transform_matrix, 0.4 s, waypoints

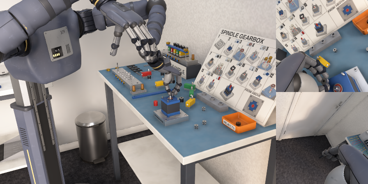R 560 -183 383, 0 0 -100, 100 0 0, 96, tips 15 -12 123, 21 106 124, 4 106 125, -13 107 122, -28 104 102. L 495 226 107, -1 0 -100, -50 -87 0, 8, tips 16 -35 124, 24 -58 125, 6 -58 125, -10 -40 65, -21 -39 59. Base. Camera 939 -806 575, -47 80 -38, 87 49 -5
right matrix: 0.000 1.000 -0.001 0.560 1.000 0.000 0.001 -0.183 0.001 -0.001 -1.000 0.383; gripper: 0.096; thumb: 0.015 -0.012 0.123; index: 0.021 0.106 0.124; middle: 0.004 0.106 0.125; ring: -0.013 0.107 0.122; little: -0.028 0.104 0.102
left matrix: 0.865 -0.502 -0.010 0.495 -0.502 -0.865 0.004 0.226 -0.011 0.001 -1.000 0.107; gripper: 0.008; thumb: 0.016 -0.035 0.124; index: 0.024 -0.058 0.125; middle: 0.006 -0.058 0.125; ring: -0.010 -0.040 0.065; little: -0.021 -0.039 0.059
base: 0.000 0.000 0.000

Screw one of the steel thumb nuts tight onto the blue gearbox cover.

right matrix: 0.000 1.000 -0.001 0.559 1.000 0.000 0.000 -0.183 0.000 -0.001 -1.000 0.383
left matrix: 0.162 -0.987 -0.003 0.495 -0.987 -0.162 -0.004 0.227 0.003 0.004 -1.000 0.107; gripper: 0.000; thumb: 0.015 -0.044 0.121; index: 0.022 -0.053 0.124; middle: 0.006 -0.053 0.123; ring: -0.010 -0.040 0.061; little: -0.021 -0.040 0.055
